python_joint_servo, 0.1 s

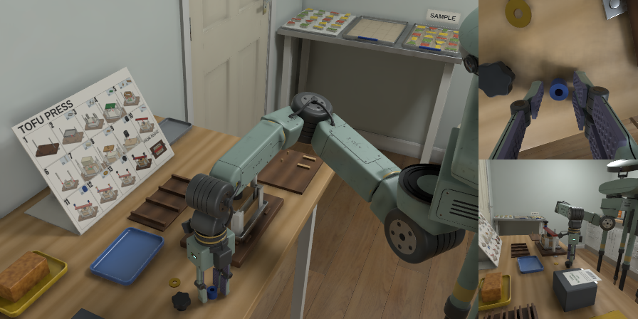R joints 36 103 -86 121 -77 87 108, 594 180 23, 0 0 -100, -39 -92 0, 36. Torso joints 600. Base. Camera 235 795 802, 37 -76 -54, -89 -45 1
arm.servo_j([0.624, 1.793, -1.498, 2.114, -1.345, 1.518, 1.889])
arm.gripper.move(0.036)
torso.move(0.600)
base.move(0.000, 0.000, 0.000)

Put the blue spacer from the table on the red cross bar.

arm.servo_j([0.625, 1.790, -1.504, 2.117, -1.352, 1.513, 1.890])
